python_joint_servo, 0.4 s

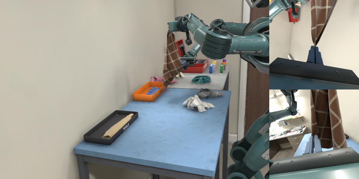R joints 101 33 -130 95 -134 -48 41, 462 23 219, -4 100 0, 100 4 -1, 5. L joints 100 58 -80 122 66 -28 -142, 497 65 416, 64 -75 -17, 76 65 1, 2. Torso joints 373. Base. Camera 124 1398 499, 40 -87 -28, -92 -40 -7
right.servo_j([1.759, 0.568, -2.265, 1.659, -2.336, -0.829, 0.709])
right.gripper.move(0.005)
left.servo_j([1.743, 1.007, -1.401, 2.134, 1.145, -0.485, -2.480])
left.gripper.move(0.002)
torso.move(0.373)
base.move(0.000, 0.000, 0.000)

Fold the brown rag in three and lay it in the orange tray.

right.servo_j([1.766, 0.568, -2.269, 1.661, -2.339, -0.826, 0.713])
right.gripper.move(0.028)
left.servo_j([1.747, 1.009, -1.407, 2.128, 1.169, -0.474, -2.505])
left.gripper.move(0.000)
